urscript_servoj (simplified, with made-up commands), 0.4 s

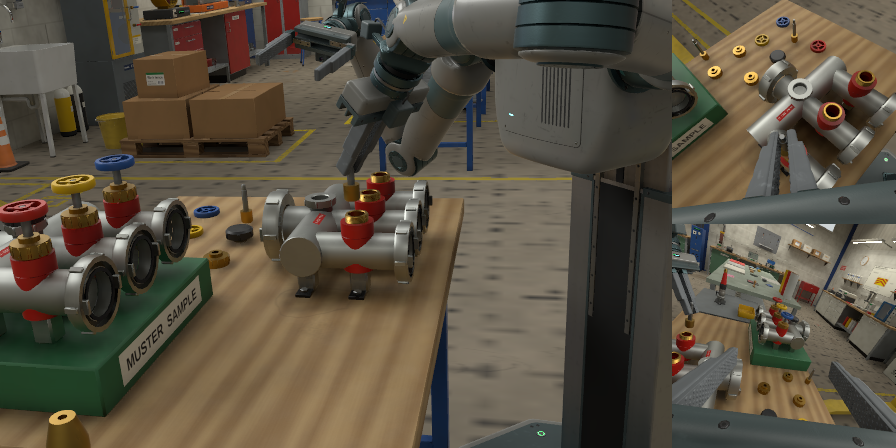R joints -9 42 74 136 -72 87 -24, 372 -457 330, 83 50 -25, 55 -81 21, 128. L joints 103 28 -96 133 79 -51 -145, 446 -71 219, 14 -58 -80, -97 -23 0, 11. Torso joints 683. Base. Camera 950 925 513, -40 -85 -33, -89 45 -6
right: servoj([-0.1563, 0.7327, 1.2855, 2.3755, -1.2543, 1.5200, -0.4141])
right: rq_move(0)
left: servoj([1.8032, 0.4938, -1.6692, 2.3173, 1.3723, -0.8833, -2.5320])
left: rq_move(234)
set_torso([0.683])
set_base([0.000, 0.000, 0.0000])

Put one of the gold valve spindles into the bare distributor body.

right: servoj([-0.1556, 0.7347, 1.2858, 2.3756, -1.2538, 1.5194, -0.4121])
left: servoj([1.7863, 0.4819, -1.6851, 2.3405, 1.3162, -0.8837, -2.4842])
left: rq_move(255)
